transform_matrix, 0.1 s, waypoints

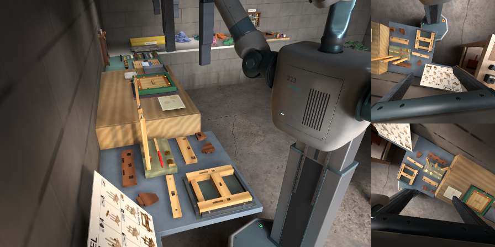R 333 -497 654, -1 -1 -100, 0 -100 1, 128. L 520 -85 616, -1 -1 -100, 0 100 -1, 128. Base. Camera 835 389 759, -47 -72 -50, -83 56 -3
right matrix: 1.000 0.000 -0.008 0.333 0.000 -1.000 -0.006 -0.497 -0.008 0.006 -1.000 0.654; gripper: 0.128
left matrix: -1.000 -0.003 -0.005 0.520 -0.003 1.000 -0.007 -0.085 0.005 -0.007 -1.000 0.616; gripper: 0.128
base: 0.000 0.000 0.000

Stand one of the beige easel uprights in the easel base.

right matrix: 1.000 0.000 -0.001 0.330 0.000 -1.000 0.001 -0.500 -0.001 -0.001 -1.000 0.654
left matrix: -1.000 -0.002 0.000 0.516 -0.002 1.000 0.000 -0.089 0.000 0.000 -1.000 0.617
base: -0.007 -0.012 -0.035
